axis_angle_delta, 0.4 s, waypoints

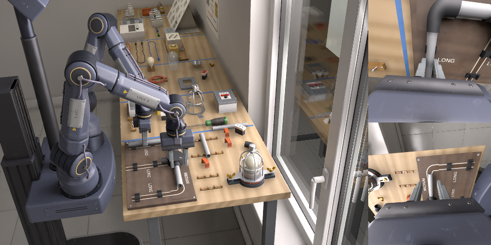R 422 -227 132, 0 0 -100, -100 -2 0, 38. L 311 84 36, -8 0 -100, 0 -100 0, 19. Base. Camera 325 -1424 1023, 9 85 -52, 99 -14 -6

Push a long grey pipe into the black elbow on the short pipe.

right position: 0.0 0.0 0.0
left position: 0.0 0.0 0.0; rotation: -0.34 -0.12 -0.93 0.1; gripper: 3.1
base: 0.0 0.0 0.0
